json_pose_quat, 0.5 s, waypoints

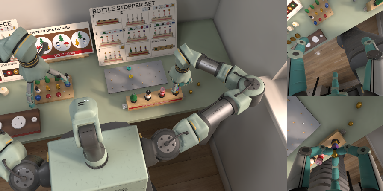R 391 -393 113, 0 0 -100, -93 -37 0, 12, tips 0 -15 131, 12 6 132, -12 7 131. L 351 152 375, 0 0 -100, 0 -100 0, 142, tips 0 82 147, 71 -41 147, -71 -41 147. Base. Camera -248 -54 1315, 45 -13 -88, -22 -98 3
{"right": {"position": [0.391, -0.393, 0.113], "rotation": [0.002, -0.827, 0.563, 0.000], "gripper": 0.012, "thumb": [0.000, -0.015, 0.131], "index": [0.012, 0.006, 0.132], "middle": [-0.012, 0.007, 0.131]}, "left": {"position": [0.351, 0.152, 0.375], "rotation": [0.001, -1.000, 0.000, 0.001], "gripper": 0.142, "thumb": [0.000, 0.082, 0.147], "index": [0.071, -0.041, 0.147], "middle": [-0.071, -0.041, 0.147]}, "base": [0.000, 0.000, 0.000]}

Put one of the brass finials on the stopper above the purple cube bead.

{"right": {"position": [0.389, -0.394, 0.114], "rotation": [0.002, -0.319, 0.948, 0.000], "gripper": 0.000, "thumb": [0.000, -0.010, 0.128], "index": [0.006, 0.003, 0.128], "middle": [-0.006, 0.003, 0.127]}, "left": {"position": [0.351, 0.152, 0.376]}}
